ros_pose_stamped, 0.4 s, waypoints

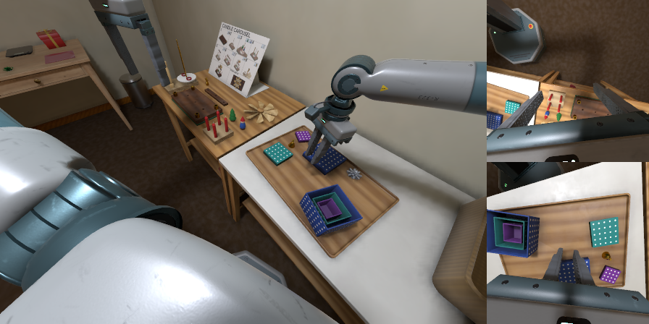R 540 19 104, -1 0 -100, 68 73 -1, 26. L 401 533 306, 0 0 -100, 0 100 0, 128. Base. Camera 119 41 525, 53 31 -79, 51 -86 0
right_pose: {position: {x: 0.5396, y: 0.0191, z: 0.1043}, orientation: {x: -0.367, y: -0.930, z: 0.004, w: 0.005}}
right_gripper: {position: 0.0265}
left_pose: {position: {x: 0.4010, y: 0.5326, z: 0.3063}, orientation: {x: 0.000, y: -1.000, z: 0.000, w: 0.001}}
left_gripper: {position: 0.1280}
base: {forward: 0.0000, left: 0.0000, turn_left: 0.000}

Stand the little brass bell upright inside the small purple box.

right_pose: {position: {x: 0.6491, y: 0.1083, z: 0.0774}, orientation: {x: -0.367, y: -0.930, z: -0.002, w: 0.000}}
right_gripper: {position: 0.0310}
left_pose: {position: {x: 0.4013, y: 0.5329, z: 0.3060}, orientation: {x: 0.000, y: -1.000, z: 0.000, w: 0.001}}
